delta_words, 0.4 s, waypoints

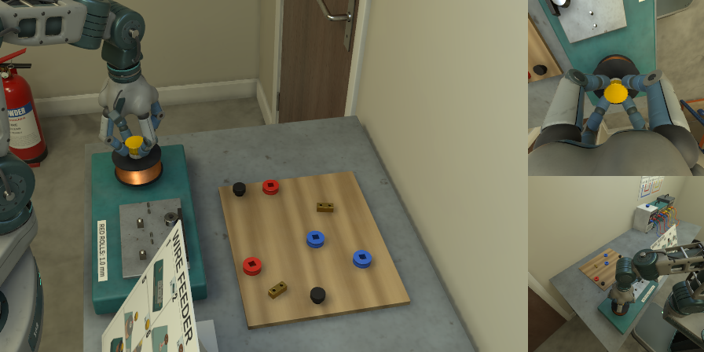R -240 822 999, 0 100 0, -67 0 74, 34, tips 0 -26 156, 26 0 157, 0 26 158, -26 0 157. Base. Camera 959, 1 67 74, 100 -2 0

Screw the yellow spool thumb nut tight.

R up 1 cw 50 close 15t500513494i478500489m500477488r521500490 B500500500
